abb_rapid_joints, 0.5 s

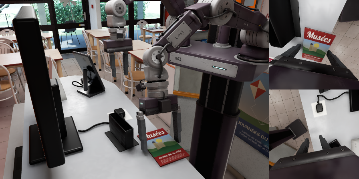R joints 7 30 101 6 48 -81, 450 -214 122, 3 8 -100, 94 -34 0, 43. L joints -17 64 63 -26 50 -76, 581 122 15, 18 30 -94, -94 34 -7, 110. Torso joints 924. Camera 1001 427 434, -64 -64 -42, -71 71 -1
T_ROB_R: MoveAbsJ [6.9,29.6,101.3,6.2,47.9,-81.1], vmax, fine, tool0;
T_ROB_R: g_MoveTo 43.0;
T_ROB_L: MoveAbsJ [-16.8,63.9,63.5,-25.9,50.2,-76.3], vmax, fine, tool0;
T_ROB_L: g_MoveTo 109.7;
Set_torso [924.3];

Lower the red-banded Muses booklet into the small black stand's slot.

T_ROB_R: g_MoveTo 42.5;
T_ROB_L: MoveAbsJ [-19.1,64.1,63.7,-26.0,50.6,-74.0], vmax, fine, tool0;
